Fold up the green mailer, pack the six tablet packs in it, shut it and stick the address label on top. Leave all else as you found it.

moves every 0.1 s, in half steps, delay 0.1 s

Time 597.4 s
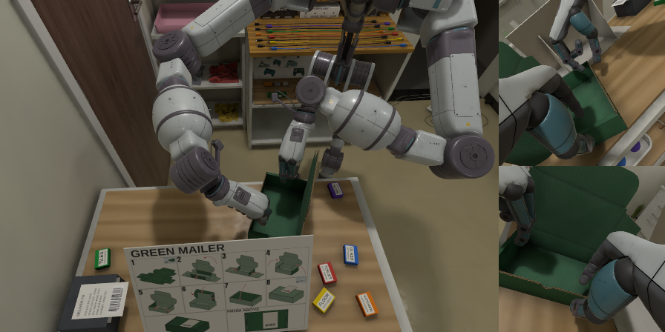C553 R507679346507599516592500460015t521533653i523583655m509554593e449623452 L533678383498600491526509596020t521470654i522414655m509446593e648649373

hold
hold
R500522497500492500500t500501500i500499500 L500524497t500498500i500501500
R501542494500484500500t500502500i500497500 L500546497t501494499i501505499m500500498
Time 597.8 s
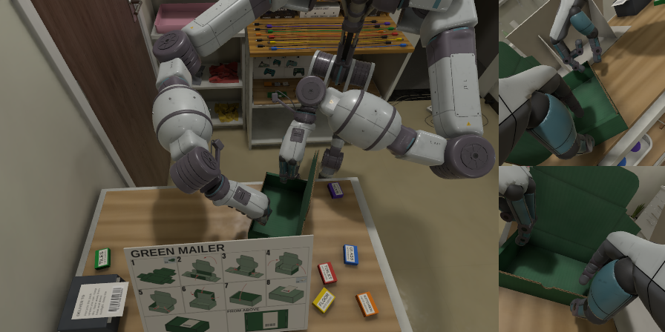C553 R507680346507599515592500462015t521533653i523583655m509554593e450623451 L533679382498600491526509596020t521470654i522414655m509446593e648649374

R505556493501478502500t500503500i500496499 L503560497t500498500i500502500m499500500e514520514
R504548492501480502500t500507499i501492498m500500498 L503554497500498500500t499497500i500503500e512514511
R502532496500486500500t500501500i500499500m500500501 L502534499t500495499i501504499m500500499
Ri500502500m500500501 L500514500t500499500i500501500m501500500
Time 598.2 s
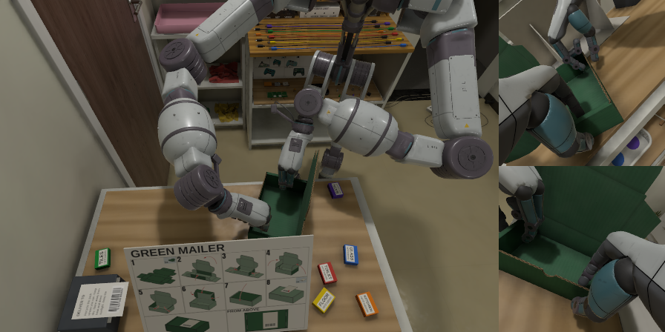C553 R508690345505598517597500474008t521537653i523578654m509554593e455627446 L533690382498600491525509596011t522464653i523419654m508446592e651653376

Rm500500501 Lt500498500i500502500
R501498502t500501500i500499500 Lt500495499i500506499m500500498
Rt500504500i500497500 Lt500499500i500501500m500500501
Lt500497501i500502501
